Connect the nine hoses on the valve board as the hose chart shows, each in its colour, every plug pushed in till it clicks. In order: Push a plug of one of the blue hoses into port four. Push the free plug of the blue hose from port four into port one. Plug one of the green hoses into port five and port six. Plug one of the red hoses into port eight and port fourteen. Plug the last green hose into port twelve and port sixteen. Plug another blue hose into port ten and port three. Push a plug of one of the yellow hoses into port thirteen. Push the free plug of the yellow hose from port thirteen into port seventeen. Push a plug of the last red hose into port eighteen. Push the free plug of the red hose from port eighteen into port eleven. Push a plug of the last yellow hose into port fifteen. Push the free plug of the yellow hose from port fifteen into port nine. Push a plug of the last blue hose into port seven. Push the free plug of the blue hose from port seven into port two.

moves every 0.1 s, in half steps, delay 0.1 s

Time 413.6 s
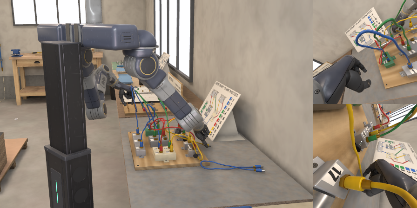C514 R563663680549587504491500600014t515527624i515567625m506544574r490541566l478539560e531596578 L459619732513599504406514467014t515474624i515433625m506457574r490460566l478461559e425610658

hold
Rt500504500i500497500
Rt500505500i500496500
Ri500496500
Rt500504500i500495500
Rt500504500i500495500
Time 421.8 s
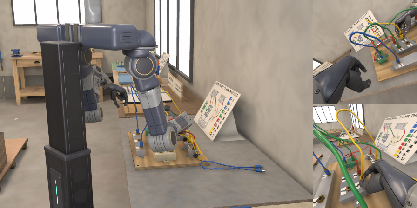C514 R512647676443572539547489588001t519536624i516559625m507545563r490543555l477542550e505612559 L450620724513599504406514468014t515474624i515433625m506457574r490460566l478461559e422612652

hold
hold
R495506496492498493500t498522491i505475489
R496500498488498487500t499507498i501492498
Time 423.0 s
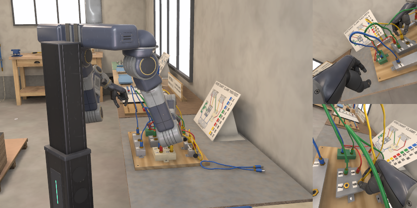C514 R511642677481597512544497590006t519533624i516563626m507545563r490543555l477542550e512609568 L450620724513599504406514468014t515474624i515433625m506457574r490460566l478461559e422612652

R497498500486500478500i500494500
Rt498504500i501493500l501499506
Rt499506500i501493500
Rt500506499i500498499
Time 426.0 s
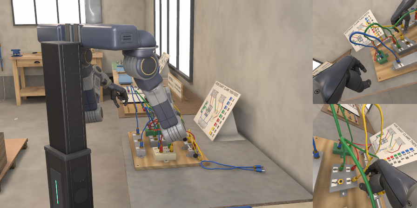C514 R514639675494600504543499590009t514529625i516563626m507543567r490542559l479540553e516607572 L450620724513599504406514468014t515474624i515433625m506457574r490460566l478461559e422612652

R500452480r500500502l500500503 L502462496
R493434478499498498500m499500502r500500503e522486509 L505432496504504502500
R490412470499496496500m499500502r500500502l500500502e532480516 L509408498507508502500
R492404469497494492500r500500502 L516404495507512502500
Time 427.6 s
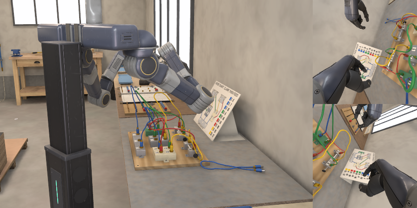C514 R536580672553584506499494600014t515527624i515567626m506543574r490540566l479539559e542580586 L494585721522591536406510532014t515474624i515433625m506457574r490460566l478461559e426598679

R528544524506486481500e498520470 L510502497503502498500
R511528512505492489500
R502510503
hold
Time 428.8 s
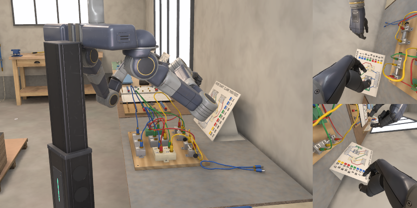C514 R557591673570570511492492599014t515526624i515567626m506543574r490540566l479539559e544584573 L516587716529588536412510546014t515474624i515433625m506457574r490460566l478461559e437598680

B520493434
B521493429
B521493427
B521493427
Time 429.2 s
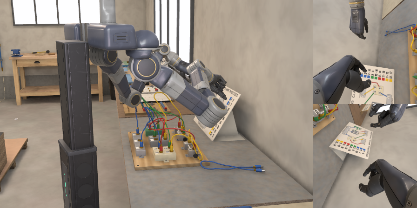C514 R580591652571570498510492599014t515526624i515567626m506543574r490540566l479539559e549584555 L547587702535589531422510561014t515474624i515433625m506457574r490460566l478461559e465598681

B520494430
B519494435
B517495442
B514496451
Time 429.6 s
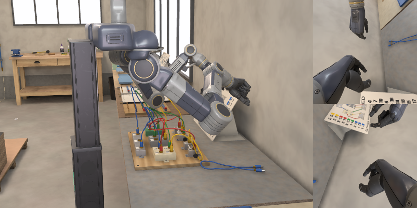C514 R600591623569571483531492595014t515526624i515567626m506543574r490540566l479539559e549584535 L579587679541589522437510577014t515474624i515433625m506457574r490460566l478461559e494598676

B511497462
B507497475
B503499488
hold
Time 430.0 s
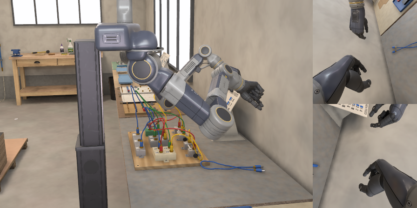C514 R609591604566571475543492590014t515526624i515567626m506543574r490540566l479539559e547584524 L595587662543589517447510584014t515474624i515433625m506457574r490460566l478461559e510598671

hold
hold
hold
hold
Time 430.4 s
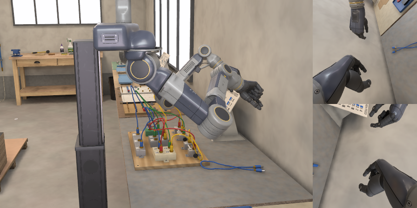C514 R608591605566570474543492590014t515526624i515567626m506543574r490540566l479539559e547584523 L594587662543588517447510584014t515474624i515433625m506457574r490460566l478461559e510598670

hold
hold
hold
hold
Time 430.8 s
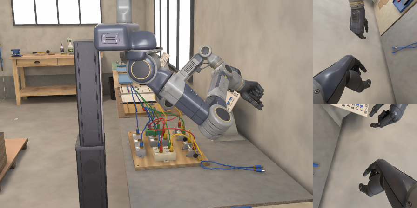C514 R609591604566571474543492590014t515526624i515567626m506543574r490540566l479539559e547584523 L595587662543589517447510584014t515474624i515433625m506457574r490460566l478461559e510598670

R497518500 L508504491502506496500
R499544498 L522514479506516491500
R500576497 L538532464509524486500
R503602498 L553552454510528483500
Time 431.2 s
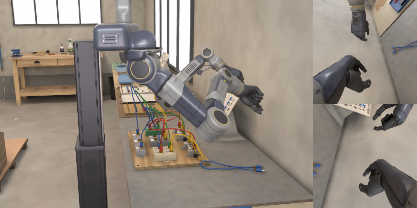C514 R609598604566570474543492590014t515526624i515567626m506543574r490540566l479539559e545586523 L599589659549586516454510588014t515474624i515433625m506457574r490460566l478461559e511599670

R502614499500502500500e458542496 L559570449509530481500
R499618498e460538500 L561582451507528482500
R499620498e461536504 L557592453504526482500
R500620500e463532510 L550598456504524482500
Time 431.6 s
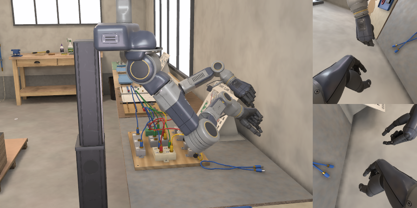C514 R610624604566571474544493589014t515526624i515567626m506543574r490540566l479539559e536596523 L613605648562578508476509597014t515474624i515433625m506457574r490460566l478461559e510601666

R500616500e467526516 L540600466504520485500
R499608498e475522521 L531596475503516488500
R499582498e484514519 L518576484501510492500
R497554500e491508514 L507550492501506494500
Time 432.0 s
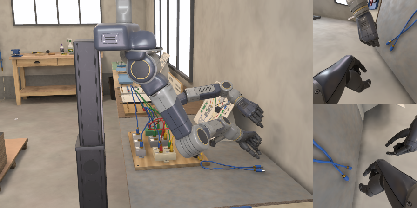C514 R610646604566570473544493589014t515526624i515567626m506543574r490540566l479539559e529602526 L621624641569572502490508599014t515474624i515433625m506457574r490460566l478461559e511602662

R497526500e497502510 L499524496500502497500
Re502500503
hold
hold
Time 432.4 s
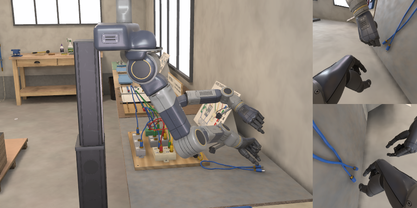C514 R610654604566571474544492590014t515526624i515567626m506543574r490540566l479539559e527603528 L622631640571570500492508599014t515474624i515433625m506457574r490460566l478461559e511602661

hold
hold
hold
R499496498
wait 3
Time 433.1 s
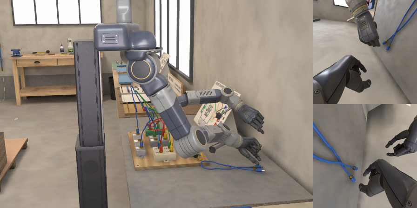C514 R610653604566571474544492589014t515526624i515567626m506543574r490540566l479539559e527603527 L622631640571570500492508599014t515474624i515433625m506457574r490460566l478461559e511602661

R499518498500498500500
R500538497500496500500
R499544496
R498540497t500503500i500495500
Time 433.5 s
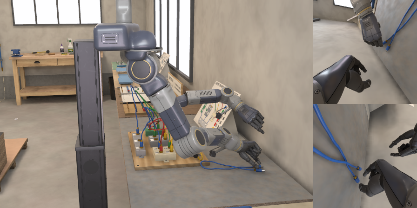C514 R611659604566570475542493590014t515526624i515567626m506543574r490540566l479539559e527604528 L622631640571570500492508599014t515474624i515433625m506457574r490460566l478461559e511602661

R497534500t500504500
R497526500t500504500i500494500
R498516497t502504501i500494500
Ri501494500
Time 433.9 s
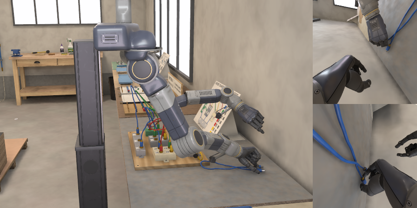C514 R611664604567570475542492590009t511529624i515563626m506543574r490540566l479539559e526605531 L622631640571570500492508599014t515474624i515433625m506457574r490460566l478461559e511602661

R499512496t504505500i501492499
Rt504508500i501490499
L502500499
R498512494500500503500t504505500i502490499
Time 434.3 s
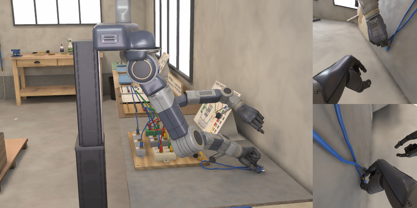C514 R611664605567570475542491590005t511532625i515560627m506543574r490540566l479539559e526605531 L622631640571570500492508599014t515474624i515433625m506457574r490460566l478461559e511602661

R498502494t505514495i503483494m500500499r500500499l500500499
R497488492t506526489i506471486m501500497r500500497l500500497 L499500498
R489476485t507535482i508462478l501500497 L496506488
R477468475t506534484i507468482m500500497r500500497 L488514474
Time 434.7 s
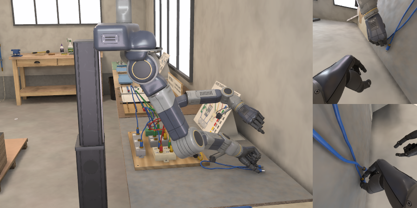C514 R611663604566571475542492590002t513533625i516556626m506544572r490540564l479539558e525605530 L623632640571570500492508599014t515474624i515433625m506457574r490460566l478461559e511602661

R453466453t505526490i505476489m500500497r500500497l501501498e452514448 L477526455
R435464436t505518494i503483493m500500497l501501498e417524444 L473536443
R435468436t506521492i504479491m500500497r500500497l500500498 L473540440
R443476443t506525490i504476489m500500497r500500497l500500498e428508456 L479538444
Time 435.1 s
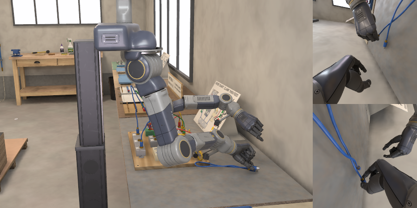C514 R600656593566571476542492590002t511534624i516557626m506544569r491540561l479540555e513608520 L618639630571570500492508599014t515474624i515433625m506457574r490460566l478461559e507605657

R449484448t506528489i505472487m500500497l500500498e463488440 L481538450
R457490455t507531486i506469484m500500497r499501497l500501498e481480440 L479546448
R464494462t508534484i505466481m500500497l500501498e484484455 L478550447
R478496477t509535483i506465480e491490474 L482542459
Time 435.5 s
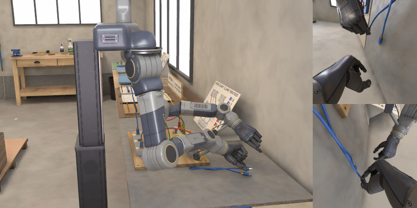C514 R590652583567571476542492591001t510535624i517557626m506544565r490540558l479540552e502608509 L614648618571571500492508599014t515474624i515433625m506457574r490460566l478461559e503608653

Rm500501498r500501499l500501499e500496493 L488528477
R496500501500500500500t510532486i506468483r500502499l500501499 L493514490
Rt509524491i504475489m500501498
R498500501t509517495i503483493r500501499l500501499 L498498501
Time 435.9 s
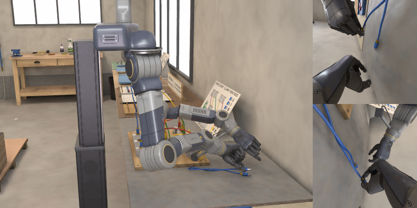C514 R588652581567570476542492591001t510535624i516557626m506545563r490542556l478542551e500606506 L612654613571570500492508599014t515474624i515433625m506457574r490460566l478461559e501609650

Rr500501499
Ri502482493
Rm500500501
R496500501
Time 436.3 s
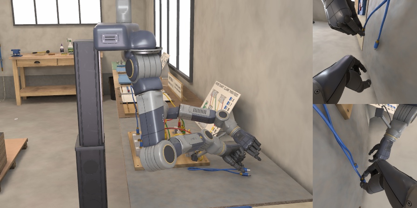C514 R588652581567571476542492591003t513534625i517557626m507545562r490543555l478543550e500607506 L612654613571570500492508599014t515474624i515433625m506457574r490460566l478461559e501609650

hold
hold
Rt502519494
hold
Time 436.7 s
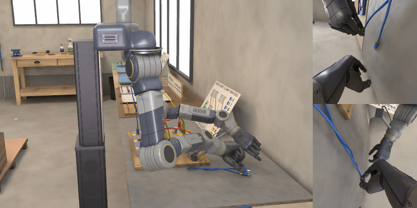C514 R588652581567571476542492591003t515533625i516557626m507545563r490543555l478543550e500607506 L612654613571570500492508599014t515474624i515433625m506457574r490460566l478461559e501609650

hold
hold
R497498500501502502500
R495498494505506506500
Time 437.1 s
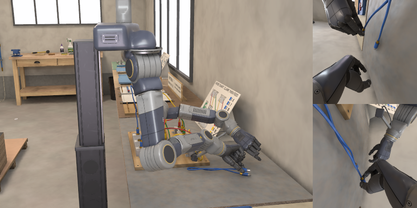C514 R588652581566571475542492590003t514533625i516558626m507545563r490543555l478543550e500607506 L612654613571570500492508599014t515474624i515433625m506457574r490460566l478461559e501609650

R493496488511512515500 L496498498
R492492476520520527500 L486496488500502500500
R492488466527528537500t501518494 L472492476500508500500
R489488458535532541500 L455488459500514500500
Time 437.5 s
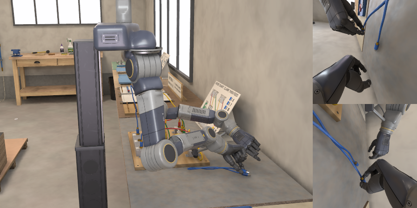C514 R586652577551583477554490584003t514533625i516558626m507545563r490543555l478543550e501605504 L610653612571570499493508599014t515474624i515433625m506457574r490460566l478461559e500609650

R486488453540534540500 L440488445500518500500
R486488453540532538500 L435492438500518500500
R485490456541530532500 L439502441500518500500
R488494467532522524500 L455510456500514500500
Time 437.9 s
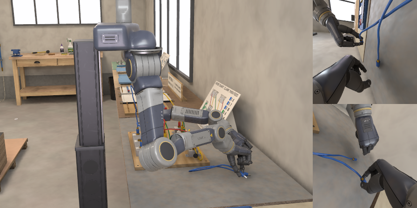C514 R583650568521598496576486564003t512534624i516557626m507545563r490543555l478543550e500601497 L598652599570571490506508600014t515474624i515433625m506457574r490460566l478461559e493612649

R492496479521514515500 L472512476500510500500
R496498491510506507500 L486508491
hold
hold
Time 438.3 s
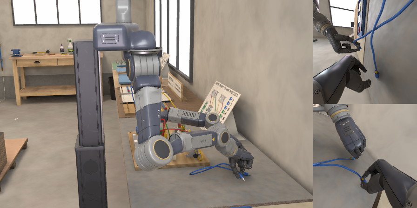C514 R581650564512599508583486554002t511534624i516557626m507545563r490543555l478543550e497598492 L593654594569571486512507599014t515474624i515433625m506457574r490460566l478461559e490613648

Rt505518494
hold
hold
hold
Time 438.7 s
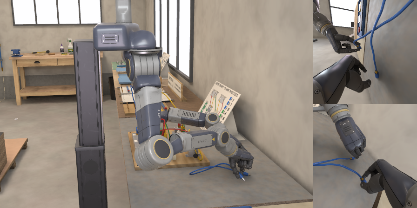C514 R581650564512599508583486555003t512534624i516557626m507545563r490543555l478543550e497598492 L593654594569571486512507599014t515474624i515433625m506457574r490460566l478461559e490613648

L500498503
hold
hold
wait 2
L500516497506488498500
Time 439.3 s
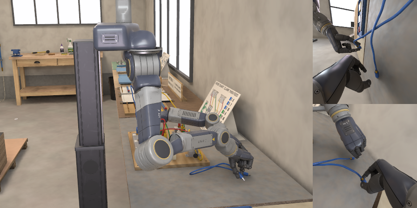C514 R581650564512599508583486555003t512534624i516557626m507545563r490543555l478543550e497598492 L593654594569571486512508599014t515474624i515433625m506457574r490460566l478461559e490613648

L502532496512478499500
L501536494510482500500
L500532497507488500500t500496500i500504500
L499528498t500495500
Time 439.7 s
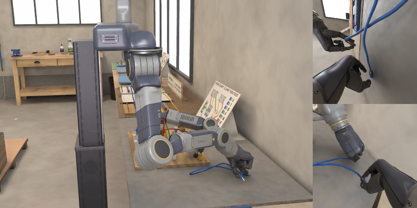C514 R581650564512599508583486555003t512534624i516557626m507545563r490543555l478543550e497598492 L594660594570571499500501600014t515474624i515433625m506457574r490460566l478461559e489613646

L497522502i501505500
L497510502t500496500i501505500
L498502501t500496500
Lt500496500i500505500
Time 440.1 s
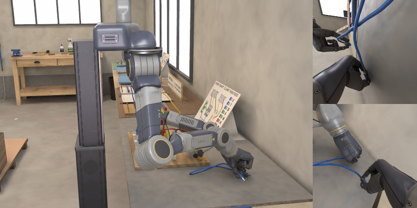C514 R581650564512599508583486555003t512534624i516557626m507545563r490543555l478543550e497598492 L594664594571571501499500600006t515468624i516438625m506457574r490460566l478461559e489613646

Lt500496500i500505500
Lt500495498i500505498
L498498501t501484494i502516494m500500497r500499498l501500498
L498492501t503473488i505525487r500500497
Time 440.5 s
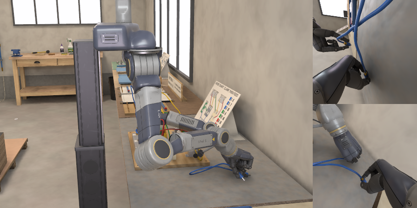C514 R581650564512599508583486555003t512534624i516557626m507545563r490543555l478543550e497598492 L594664594571571501499500600003t515467625i516440626m506457574r490460566l478461559e489613646

R498496501 L498484501500498500500t502478492i504520492l501499497
R497480502500502500500 L497472502500494503500t501486495i502514495m501500497r500500497
R498458504501502502500 L498458504499486508500m501500497r500500497l501500498
R502432509506504505500 L501438512497472517500t502486495m500500497r500500497l500500498
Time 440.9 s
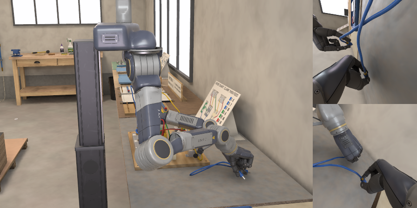C514 R581648564512599508583486554003t512534624i516557626m507545563r490543555l478543550e497598492 L594661594570572502497500600001t515465624i518442625m506456571r490460563l479460556e488613646

R506410515512508509500 L503422520495460524500m500500497r500500497l500500498
R510396527517512513500 L506410532491448529500
R514390537520514517500e564490510 L508406544489442533500t502484494i503515494m500500497r500499497l500499498
R517394547523514518500e579484514 L506404552484440532500t503481493i504519492m500500497l500499498
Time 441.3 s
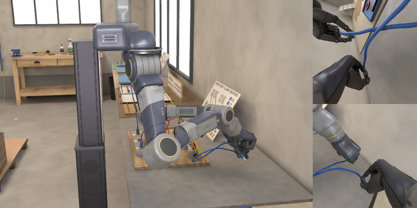C514 R583627569504598518588488546003t512534624i516557626m507545563r490543555l478543550e503597492 L594643600550584519464501593002t515465624i516441625m507456567r490460559l479460554e490613645

R521400556525516517500e584480520 L507402560480440530500t503477491i504522490m500500497
R526408565527518517500e584478530 L506402565477442529500t504474489i504525488m500500497r499499499l500499498
R529414573529520516500e580478538 L506404570475442526500t504471487i502527486m500499498r499499499
R530424582533522515500t505518494e570484545 L506406572472442523500t507469485i503530484
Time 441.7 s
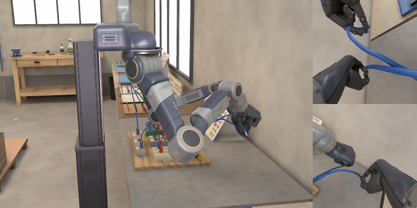C514 R588605582495593536594492533003t512534624i516557626m507545563r490543555l478543550e521593496 L595622614521596521427501568001t513465624i517442625m507456564r490459557l478459552e501609644

R531434586536524516500t505520493i503480492e558490552 L504410574470442520500r500499499
R530448585538526514500t505523491i504477490r500500501e540502555 L502414570467442516500r500498499
R527464577539526513500t506527489i505474488e522514553 L501420569467442512500t508469485i505529484
R518482559533522508500t507530487i506471485e505518541 L500424564469448508500t508471487i505527486
